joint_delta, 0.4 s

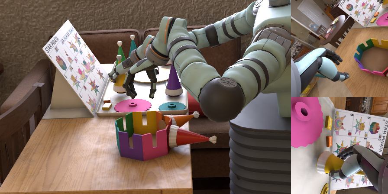R joints 55 45 -48 96 39 -83 34, 628 -220 74, 37 -56 -74, 83 56 0, 40, tips 13 12 104, 18 66 105, 3 64 105. L joints 32 85 -4 141 103 -102 90, 396 278 223, 0 0 -100, -100 5 0, 36, tips 13 -15 105, 18 -64 105, 3 -64 105. Torso joints 235. Base. Camera 39 1453 716, 26 -89 -38, -96 -26 -7

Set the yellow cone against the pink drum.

R528465565537692336626485t502516497i500488498m500497499 L501501501500502500501500t500501500m500500500 B500500500
